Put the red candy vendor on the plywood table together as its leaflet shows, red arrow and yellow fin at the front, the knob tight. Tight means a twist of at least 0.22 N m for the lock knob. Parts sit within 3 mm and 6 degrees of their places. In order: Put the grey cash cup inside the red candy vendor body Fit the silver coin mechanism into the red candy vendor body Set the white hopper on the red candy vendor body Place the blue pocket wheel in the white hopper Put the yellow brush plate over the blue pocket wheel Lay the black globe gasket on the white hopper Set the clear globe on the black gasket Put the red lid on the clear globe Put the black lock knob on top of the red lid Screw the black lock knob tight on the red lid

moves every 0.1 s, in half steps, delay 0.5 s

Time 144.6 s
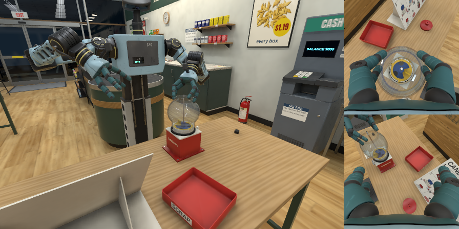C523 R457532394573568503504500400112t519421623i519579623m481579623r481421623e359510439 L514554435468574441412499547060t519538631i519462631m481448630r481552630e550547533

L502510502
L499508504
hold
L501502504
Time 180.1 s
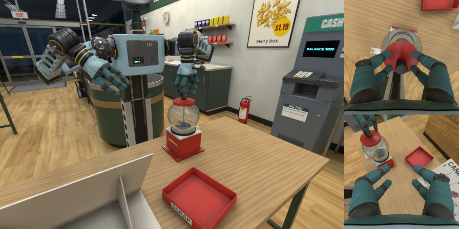C523 R457533393573568504504501400046t519469631i519531631m481531631r481469631e365524439 L519549434500600500433500426040t519528631i519472631m481472631r481528631e549508503

L493498521500374502500e508492508
L489500520502374502500e505488503
L486500517502374500500e500498500
L482498514502376500500e497506497
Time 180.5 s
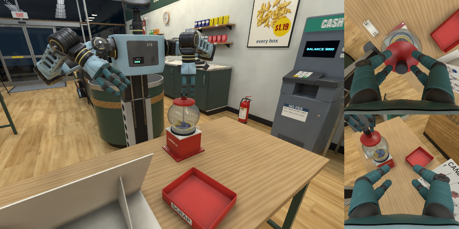C523 R457533393573568504504501400046t519469631i519531631m481531631r481469631e365525439 L520549438500600499516499401040t519528631i519472631m481472631r481528631e553508506

L481498510500376500500
L480500506500376502500
L481500502500374502500
L482498498500374502500
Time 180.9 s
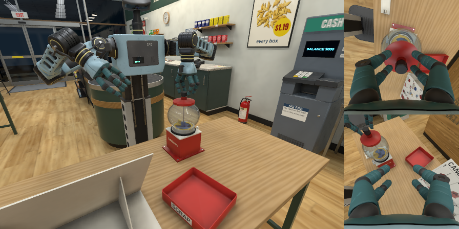C523 R457533394573568504504501400046t519469631i519531631m481531631r481469631e365524439 L518549441500600499576499435040t519528631i519472631m481472631r481528631e554507508

L485498494500382500500
L490498498500420500500
L496500501500462502500
hold
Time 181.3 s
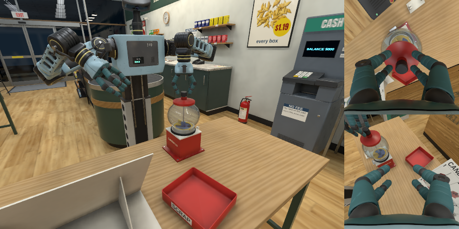C523 R457533393573568504504501400046t519469631i519531631m481531631r481469631e365525439 L515549442500600500600500508040t519528631i519472631m481472631r481528631e553508507

L501500504500498500500
L502500502500500500500
L500498502
Lt500494500i500506500m500506500r500494500
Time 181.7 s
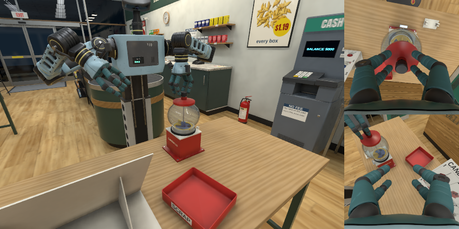C523 R457533393573568504504501400046t519469631i519531631m481531631r481469631e365525439 L512548441501600500575500566040t519528631i519472631m481472631r481528631e551509505

L499498504500502500500t500488500i500512500m500513500r500488500
L499500504500504500500t500488500i500512500r500488500
Lt500498499i500505499m500505499r500496499
L501500504500504500500t500496497i500510495m500512495r500488495
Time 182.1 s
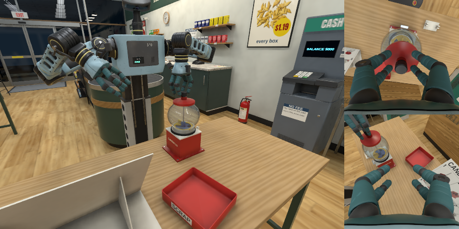C523 R457533394573568504504501400046t519469631i519531631m481531631r481469631e365525439 L512549441500600500574500567040t519528631i519472631m481472631r481528631e551509505

L501500504500504500500t500490495i500518491m500522490r500477490
L503500505500512500500t500485493i500523488m500528486r500471486
L507498506500548500500t500489496i500516492r500472487
L514498509500590500500t500495498i500509496m500527487
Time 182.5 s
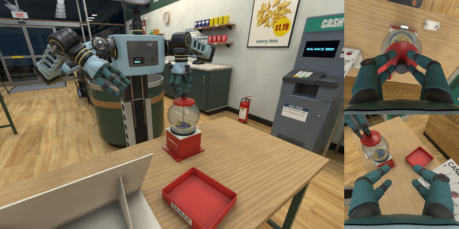C523 R457533393573568504504501400046t519469631i519531631m481531631r481469631e365525439 L512548441500600500575500566018t519517631i519482631m481479632r481522632e551509505

L519498508498618500500t500495498i500508496
L521498505498628500500
L522498501500630500500
L521498497500630500500
